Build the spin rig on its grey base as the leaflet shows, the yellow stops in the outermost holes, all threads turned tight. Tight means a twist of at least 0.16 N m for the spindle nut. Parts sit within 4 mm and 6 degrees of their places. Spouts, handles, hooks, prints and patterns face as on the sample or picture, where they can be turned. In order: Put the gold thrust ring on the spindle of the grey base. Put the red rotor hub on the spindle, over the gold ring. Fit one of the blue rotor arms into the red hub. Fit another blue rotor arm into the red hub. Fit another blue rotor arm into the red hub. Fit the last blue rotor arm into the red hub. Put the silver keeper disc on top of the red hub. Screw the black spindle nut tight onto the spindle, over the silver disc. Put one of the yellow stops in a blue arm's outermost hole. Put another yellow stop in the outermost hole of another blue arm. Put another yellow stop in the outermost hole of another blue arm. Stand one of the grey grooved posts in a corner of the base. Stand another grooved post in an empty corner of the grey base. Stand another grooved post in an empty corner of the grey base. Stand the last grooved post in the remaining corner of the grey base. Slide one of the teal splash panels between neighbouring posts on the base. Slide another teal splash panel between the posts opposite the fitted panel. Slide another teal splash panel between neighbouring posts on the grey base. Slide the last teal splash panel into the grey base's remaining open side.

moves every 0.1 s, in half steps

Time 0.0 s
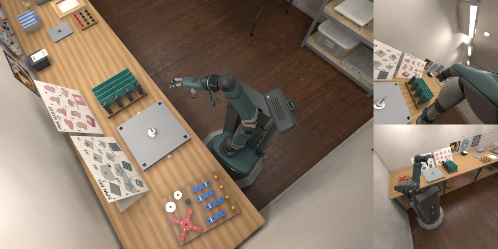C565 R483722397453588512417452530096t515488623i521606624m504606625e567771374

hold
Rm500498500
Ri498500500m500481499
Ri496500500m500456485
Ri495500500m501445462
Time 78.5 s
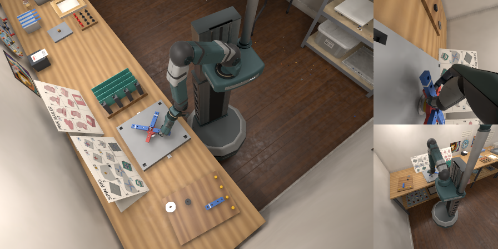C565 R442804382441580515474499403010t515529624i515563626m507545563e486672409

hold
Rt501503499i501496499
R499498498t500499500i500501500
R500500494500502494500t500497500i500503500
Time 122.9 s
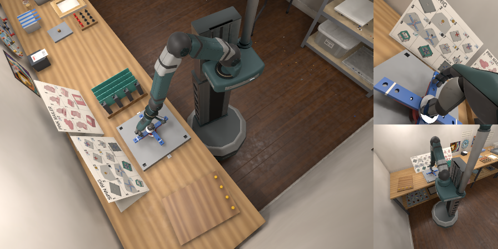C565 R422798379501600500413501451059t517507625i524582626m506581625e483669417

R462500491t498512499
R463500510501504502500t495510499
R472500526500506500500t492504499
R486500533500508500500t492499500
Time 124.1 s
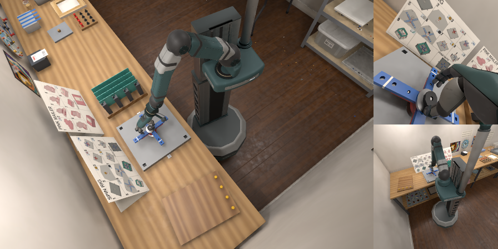C565 R423798383500600500412500453059t510507624i524582626m506581625e484668419

R488500464500496500500t507503501
R474498474t506506501
R465498485t503509500
R463500502498504501500t499510500
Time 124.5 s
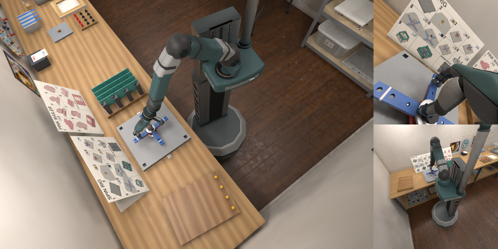C565 R420798378501600501413501451062t520505625i524582626m506581625e483670417

R465500518498506501500t495511500
R475500532500506500500t493507500
R493502537500506500500t491501500
R511502534500504500500t489496500
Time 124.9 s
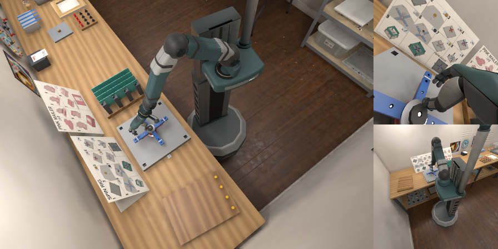C565 R414798383500600500410500456045t520522624i524582626m506581625e481671420

R526502526500502500500t491492500
R535502513t494490500
R537502500500496500500t499488500
R533502485500494500500t502490500
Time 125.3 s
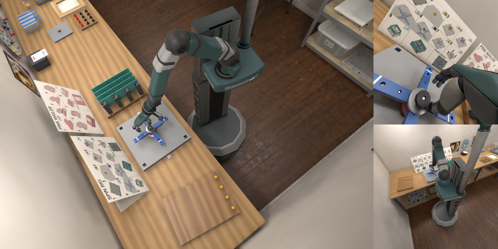C565 R420798386500600500410500456052t508515623i524582626m506581625e482668421

R523500471500492500500t505493501
R513500472500494500500t506497501
Rt506501501
Rt505503500
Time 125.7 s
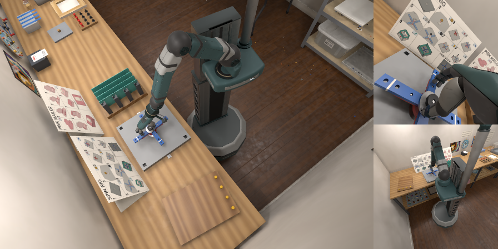C565 R424798382500600500412500452061t514506624i524582626m506581625e484668419

Rt503505500
Rt502505500
R504498501t500505500
R511494503t500505500
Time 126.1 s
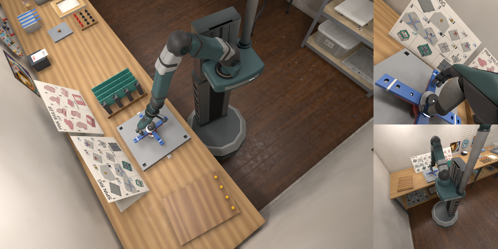C565 R424798382500600500412500452056t517511624i524582626m506581625e484668419

R514484505t499504500i500498500m500499500
R509470504t499510499i500494499m500494499
R505470503505490505500t500516498i500491499m500491499
R507486504516472514500t499503500i500496500m500497500
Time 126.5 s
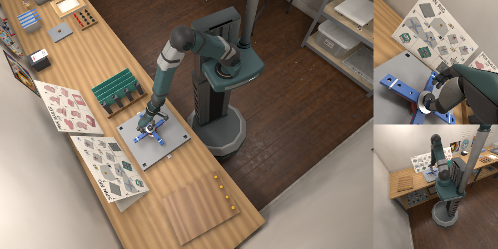C565 R426793383499600501413499450040t516521623i524576625m506576624e487663420

R507498504522460521500t499503500i500497500m500498500
R508502506527456522500t499495501i500501500m500501501
R508504508527456524500
R508504506525460522500
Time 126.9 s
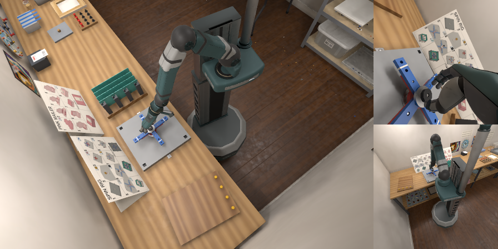C565 R427793385476596517437498423041t515519624i524575625m506575625e489663420

R507510504519470516500
R502520501508486508500
R501524502
R500522500
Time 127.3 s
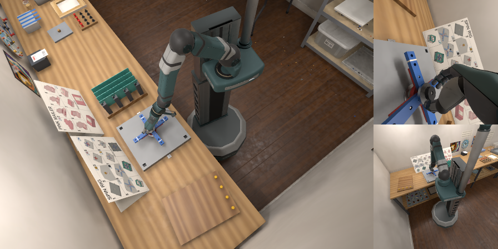C565 R427797385469593521445500417042t515519624i524575625m506575625e487665418

R500514500t500505500i500496500m500495500
hold
Rt500505500m500495500
Rt500504500i500497500m500495500
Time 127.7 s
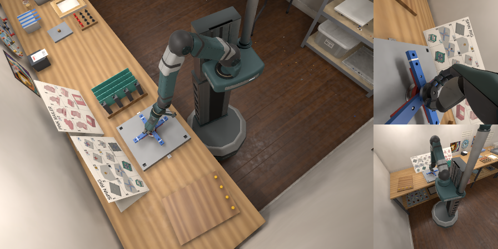C565 R427798385469593520445500417033t515523624i524571625m506571625e486666418

Rt500499500i500497500m500495500
Ri500501500m500495500
Rt500501500i500501500m501500500
Rt501510498i500497499m500497498
Rt501515497i500494499m500494497
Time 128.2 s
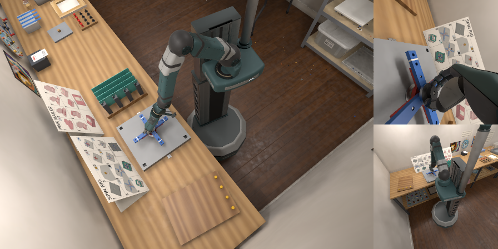C565 R427798385469593520445500417030t515524624i524570625m507567625e486666418

Rt500510498i500496500m500495498
R500500500497506495500t500512497i499494499m500494498
R498500501492516488500t501514497i499493499m499493498
R494498502485530481500t501515496
